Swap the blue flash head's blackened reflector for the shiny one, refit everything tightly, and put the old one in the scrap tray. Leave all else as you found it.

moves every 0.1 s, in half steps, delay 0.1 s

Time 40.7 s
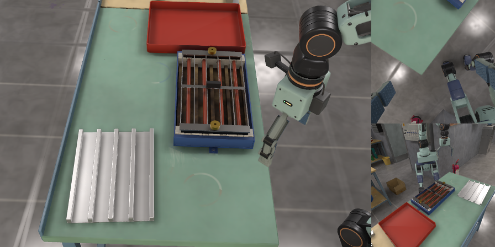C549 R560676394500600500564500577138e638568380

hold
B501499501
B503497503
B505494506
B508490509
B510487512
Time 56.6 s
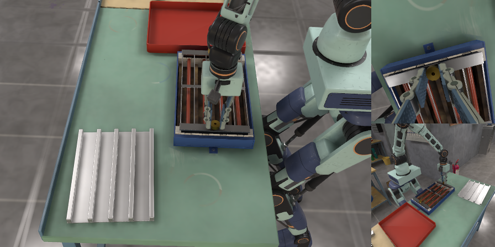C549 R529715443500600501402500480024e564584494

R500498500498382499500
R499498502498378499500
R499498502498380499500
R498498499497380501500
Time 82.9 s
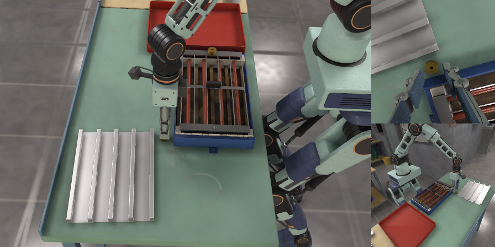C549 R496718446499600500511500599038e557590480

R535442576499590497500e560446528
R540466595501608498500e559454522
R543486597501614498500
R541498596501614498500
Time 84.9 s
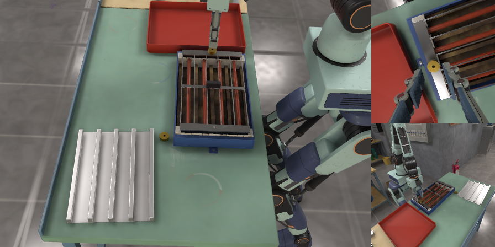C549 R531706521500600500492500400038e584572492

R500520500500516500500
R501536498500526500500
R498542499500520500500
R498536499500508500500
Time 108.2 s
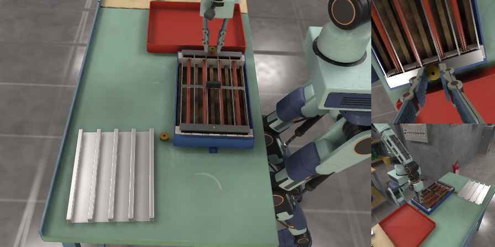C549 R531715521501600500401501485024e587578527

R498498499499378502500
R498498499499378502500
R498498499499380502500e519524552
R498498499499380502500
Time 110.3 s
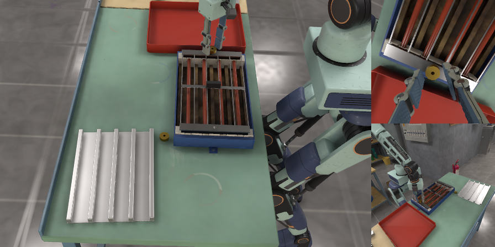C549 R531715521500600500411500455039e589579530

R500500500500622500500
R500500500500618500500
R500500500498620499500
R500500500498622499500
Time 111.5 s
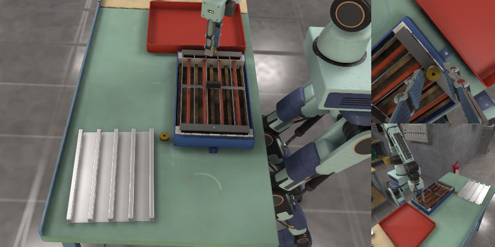C549 R531715521500600500561500579039e582574509

R500500500500622500500
R500500500500620500500
R500500500500618500500
R499500502501618498500
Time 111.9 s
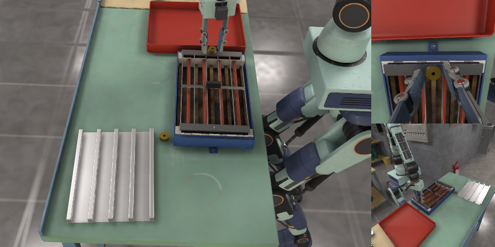C549 R531715521500600500600500501039e581574504

R500500500501618498500
R500500500500614500475
R500500500500568500500
R500500500500524500500
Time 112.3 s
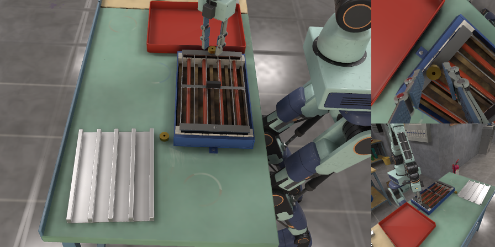C549 R531715521500600500573500432039e579574500

hold
hold
hold
hold
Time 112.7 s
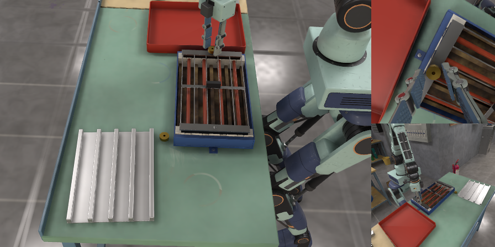C549 R531715521500600500565500424026e579574499

hold
hold
hold
hold
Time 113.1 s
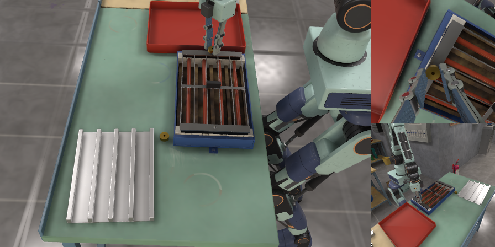C549 R531715521500600500566500424025e579574499

hold
R499500502500450500500
R499500502500400500500e509498527
R499500502500380500500
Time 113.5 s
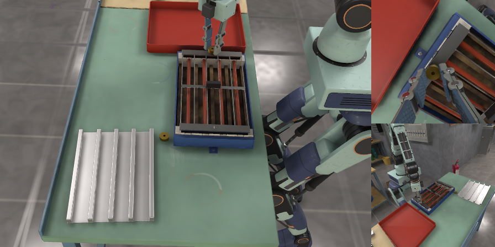C549 R531715521500600500588500452025e580574501

R499500502500380500500
R499500502499380502500
R499500502499380502500
R499500502502380501500
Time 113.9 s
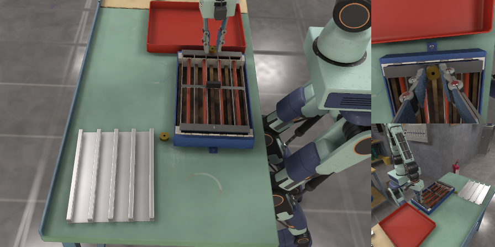C549 R531715521501600500592500538025e581574507

R497500501501378503500
R497500501499378502500
R497500501499380502500
R497500501499380502500
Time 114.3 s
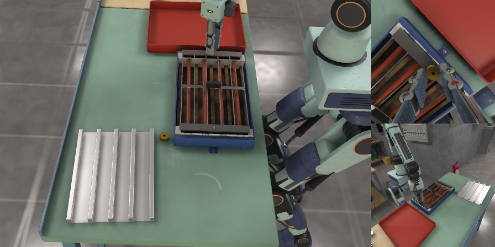C549 R531715521501600500527500596025e583575512

R497500501499380502500e512504533
R497500501499378502500
R497498501499380502500
R497498501499378502500
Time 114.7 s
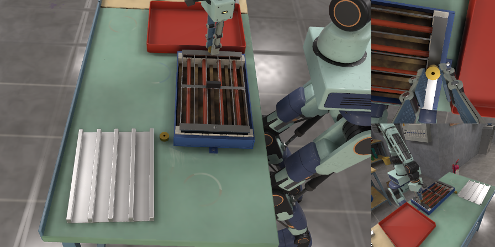C549 R531714521501600500442500581025e585576518

R498500499499380502500
R498500499499378502500
R498500499500378500500e511512542
R498500499502380501500
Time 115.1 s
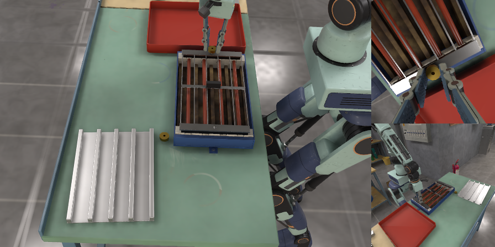C549 R531714521501600500400501504025e587578526

R498500499499382502500
R498500499499380502500
R498500499499382502500
R498498499499380502500
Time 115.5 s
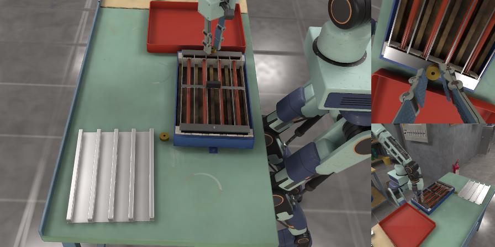C549 R531715521501600500433501426025e590581535

R500498500499380502500
R500500500499380502500e516532557
R500500500500388500500
R500498500500430500500e510526537
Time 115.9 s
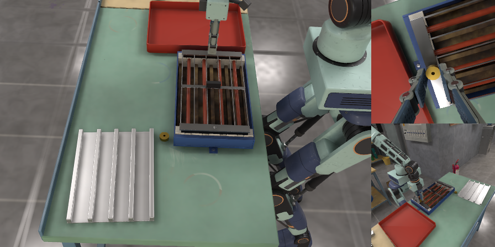C549 R531714521500600500515500401025e593588546

R500496500e511514521
R500496500500496500500e506506509
Re502502504
hold
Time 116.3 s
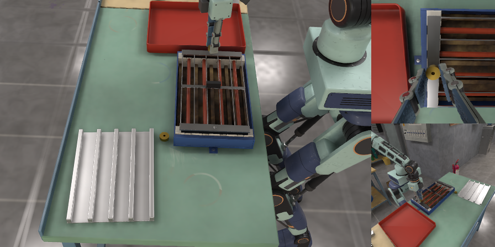C549 R531714521500600500526500403025e594590549

hold
R501490498e507498504
R498480499500506500500e514502508
R489474498500532500500e508498503
R477474495500564500500e493486481
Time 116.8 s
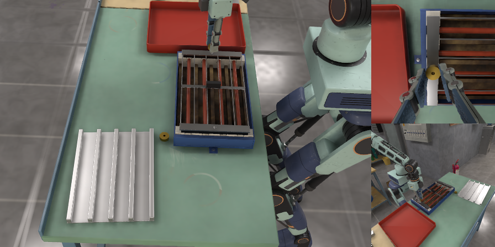C549 R531711521500600500521500402025e596590549

R466480491500588500500
R460488492500602500500e465470443
R459492491500608500500
R459494491500610500500
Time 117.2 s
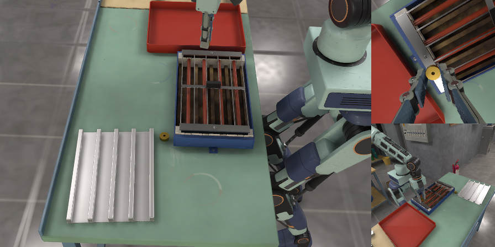C549 R524707519500600500465500406025e591586542

R459496491500612500500
R459498491500612500500
R459500491500612500500
R460500492500610500500
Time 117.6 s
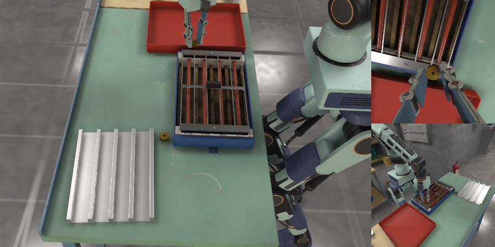C549 R515706518500600500407500463025e583583532

R460502492500610500500
R459506491500610500500e465508473
R459510491500610500500
R458514493500612500500
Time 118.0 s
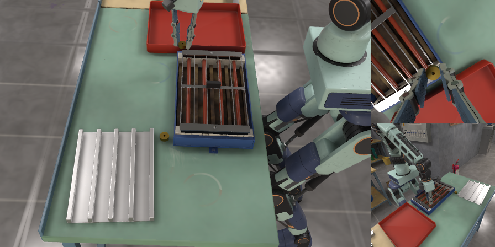C549 R505707516500600500415500552025e573584524

R459522491500610500500
R460536492500608500500
R468560494502588501500
R475578494502568501500
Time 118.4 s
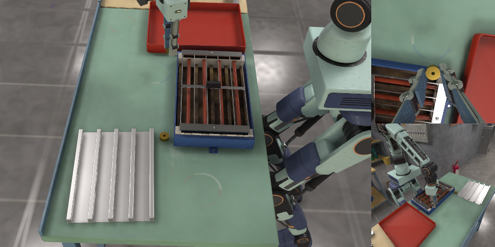C549 R497714514501600500478500598025e562589517

R488572497499538502500
R497556498
R503538499
R501524498
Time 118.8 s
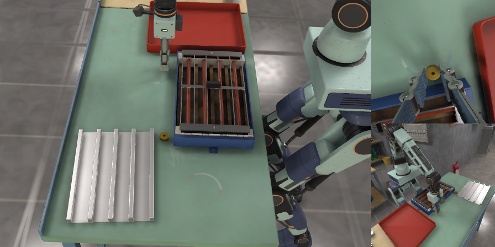C549 R494728513500600499502501600025e555596517

R500510500
hold
hold
R500500500
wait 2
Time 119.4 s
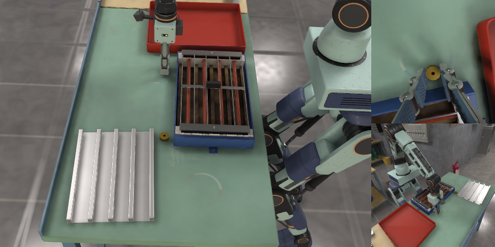C549 R494730513500600500502500600025e555596517

hold
R500500500500500500513
hold
hold
hold
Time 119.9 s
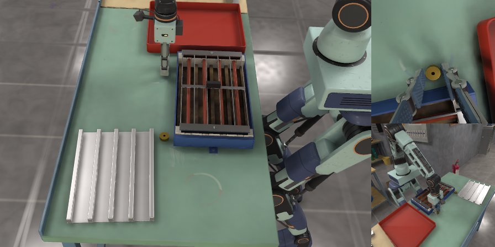C549 R494730513500600500502500600038e555596517

R500494500
R500478500
R503454499
R509428494
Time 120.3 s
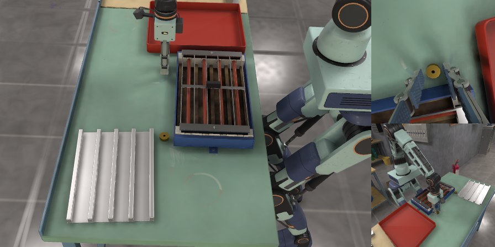C549 R494726513500600500502500600038e556595517

R522416480501500498500
R540418466
R556436452501500498489
R569462442
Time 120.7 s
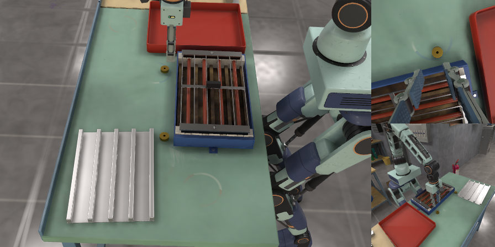C549 R502708506500600500502500600036e569582510

R576484434
R578494431
R577498433
R575500436
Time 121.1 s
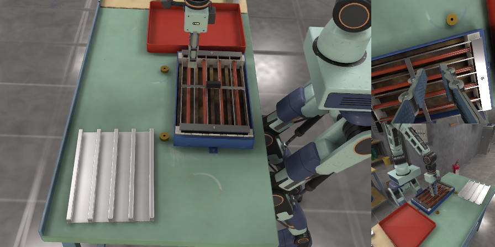C549 R517706493500600501502499600027e578576504

R565502444
R550500458
R531500472
R515500488
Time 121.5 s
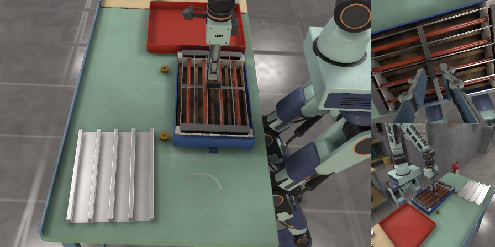C549 R530706482500600501502499600027e587571497

hold
hold
hold
R500526500
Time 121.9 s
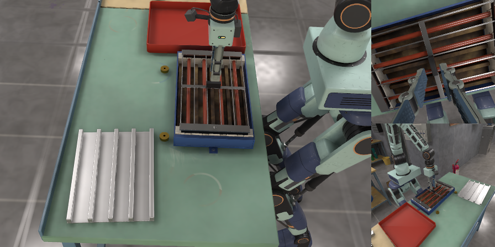C549 R530706482500600500502500600027e587571497

R500548500
R499552502
R500538500
R502522501
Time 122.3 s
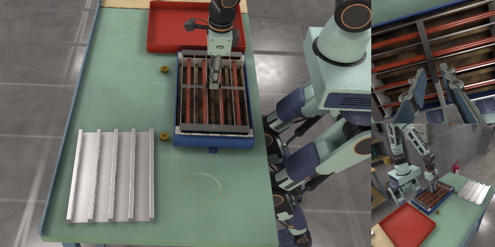C549 R530715482501600500502500600027e579575498

hold
hold
R501498498500500500473
hold
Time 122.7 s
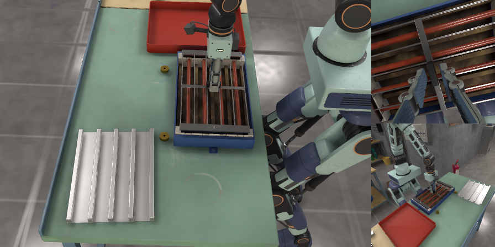C549 R530716482500600500502500600026e578575498

R500500500
hold
hold
hold
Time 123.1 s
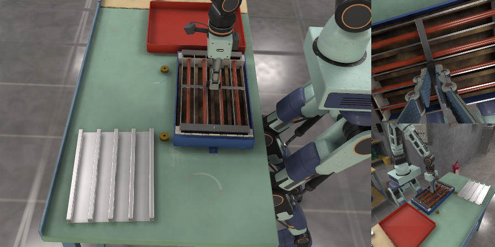C549 R531716482500600500502500600011e578575498

hold
hold
R500484500
R500466496500502500500
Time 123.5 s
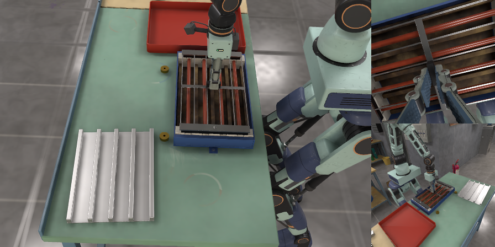C549 R531716482500600500502500600011e578575498

R502454473499514502500
R505452447500526500500
R507466420500538500500
R508480399500548500500
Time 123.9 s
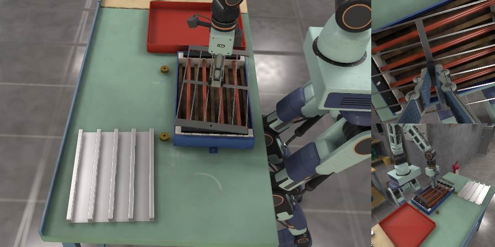C549 R531707472500600501521499598011e586571493

R512492390498552499500e486506465
R513496388498550499500
R513498392497550501500
R512498390497552501500
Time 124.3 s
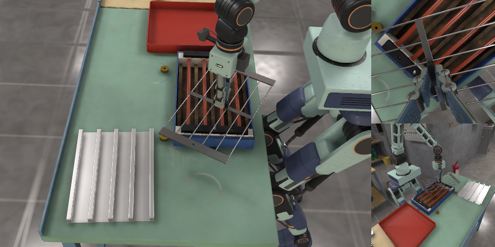C549 R534706448500600501557499582011e582573484

R512498390497554501500
R512498390498552499500
R512496390497552501500
R513496392499552502500
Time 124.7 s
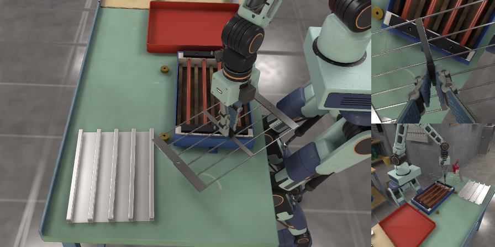C549 R536706424501600500585499553011e579577472

R514498394499552502500
R513504392498550499500
R512518394498550499500e482538435
R510536405499546502500
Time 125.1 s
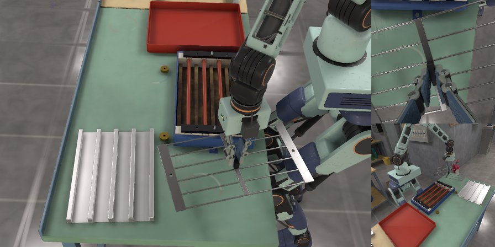C549 R538708401501600501599499516011e576583457

R508562430497532501500
R505580458497518501500
R501574484497508501500
R501556498
